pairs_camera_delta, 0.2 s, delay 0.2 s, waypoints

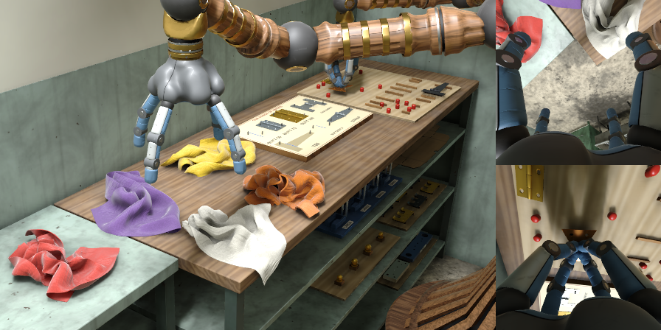R 325 -292 2261, 1 88 47, 35 44 -83, 3, tips 0 -10 179, 11 0 180, -1 12 179, -11 0 179. L -110 -24 1184, -2 90 43, 49 -36 79, 195, tips 0 110 179, 110 0 179, 0 -110 179, -110 0 179. Base. Camera 746, 2 -90 -43

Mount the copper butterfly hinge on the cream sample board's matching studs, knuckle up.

R: position x=-20 y=+2 z=-76 rotation rx=-0.7 ry=-0.4 rz=-0.3 grip=-3 thumb thumb_x=+0 thumb_y=+6 thumb_z=-3 index index_x=-10 index_y=+0 index_z=-6 middle middle_x=+0 middle_y=-9 middle_z=-5 ring ring_x=+8 ring_y=+0 ring_z=-4 | L: position x=+0 y=+0 z=+0 rotation rx=+0.0 ry=+0.0 rz=+0.1 | base forward=+0 left=+0 turn_left=+0.0
